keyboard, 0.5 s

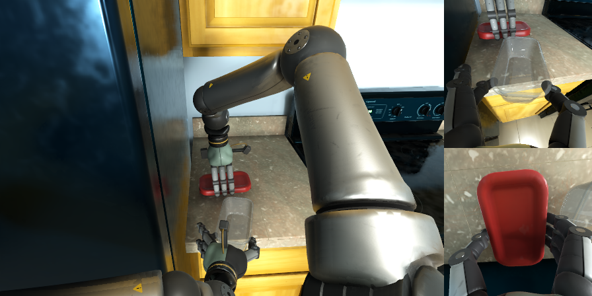R 4 485 621, 9 100 0, 8 -1 -100, 92, tips 0 -58 145, 23 52 146, 0 52 147, -23 52 147. L 24 499 402, 16 42 89, 98 -1 -17, 76, tips 0 51 145, 23 -84 143, 0 -43 147, -23 -84 143. Camera 1452, 0 50 87, 100 0 0

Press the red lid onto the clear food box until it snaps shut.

R> d14 r52 s15 k2 q19 j1 x15 thumb 0 1 0 L> x17 thumb 0 -10 0 index 0 -8 -5 middle 0 11 -1 ring 0 -8 -5
